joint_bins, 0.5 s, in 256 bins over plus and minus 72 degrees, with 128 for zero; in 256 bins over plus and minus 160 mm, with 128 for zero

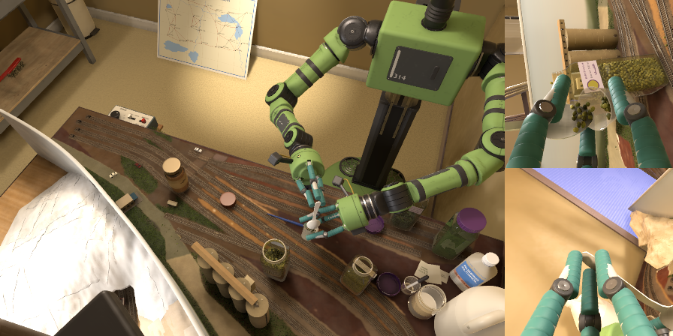R joints 44 37 -34 99 15 -10 -113, 674 -143 301, 83 47 29, 55 -70 -45, 15. L joints 87 8 -97 58 -60 13 -88, 687 -150 168, 51 -79 -33, -60 -5 -80, 41. Torso joints 797. Camera 1095 -78 1069, -49 -26 -83, -39 92 -6

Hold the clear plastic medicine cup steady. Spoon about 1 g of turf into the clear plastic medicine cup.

112 116 143 124 118 152 122 30 128 128 128 128 128 128 128 99 128
